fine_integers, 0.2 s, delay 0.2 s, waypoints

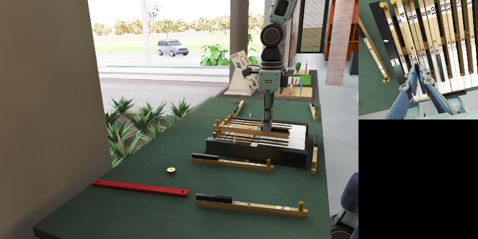R 351 4 92, 1 0 -100, 1 -100 0, 9. Base. Camera 243 867 405, 42 -85 -32, -90 -43 -5
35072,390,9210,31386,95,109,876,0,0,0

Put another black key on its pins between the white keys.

34974,460,8366,31406,-84,85,0,16,-8,-1
